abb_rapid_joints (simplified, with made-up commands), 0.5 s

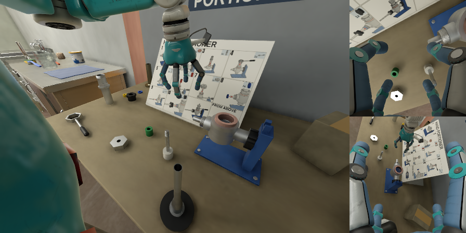R joints 66 56 -18 130 104 -70 112, 333 -82 1409, 17 83 -53, 94 -29 -16, 126, tips 0 -73 123, 72 0 123, 0 72 123, -72 0 123. L joints 49 68 -49 125 -109 89 1, 406 289 1107, 20 0 -98, 45 -89 9, 75, tips 0 44 123, 45 0 123, 0 -44 123, -45 0 123. Torso joints 628. Base. Head 44 35. Camera 139 62 1239, 58 57 -58, 70 -72 0
T_ROB_R: MoveAbsJ [65.6,56.3,-17.8,130.1,104.2,-69.9,111.6], v10, fine, tool0;
T_ROB_R: g_MoveTo 126.1;
T_ROB_R: Set_thumb [0.0,-72.6,123.2];
T_ROB_R: Set_index [72.4,0.0,123.3];
T_ROB_R: Set_middle [0.0,72.4,123.3];
T_ROB_R: Set_ring [-72.4,0.0,123.3];
T_ROB_L: MoveAbsJ [49.2,67.8,-48.7,125.2,-109.5,89.3,1.5], v10, fine, tool0;
T_ROB_L: g_MoveTo 75.0;
T_ROB_L: Set_thumb [0.0,43.9,123.4];
T_ROB_L: Set_index [44.7,0.0,122.9];
T_ROB_L: Set_middle [0.0,-44.4,123.0];
T_ROB_L: Set_ring [-44.6,0.0,123.2];
Set_torso [628.0];
Set_base [0.0,0.0,0.0];
Set_head [44.3,35.1];

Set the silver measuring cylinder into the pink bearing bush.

T_ROB_L: MoveAbsJ [35.7,90.7,-43.4,130.0,-112.1,74.5,-8.7], v300, fine, tool0;
T_ROB_L: g_MoveTo 74.4;
T_ROB_L: Set_thumb [0.0,43.7,123.4];
T_ROB_L: Set_middle [0.0,-44.8,123.0];
T_ROB_L: Set_ring [-44.3,0.0,123.2];
Set_base [0.1,0.0,0.0];
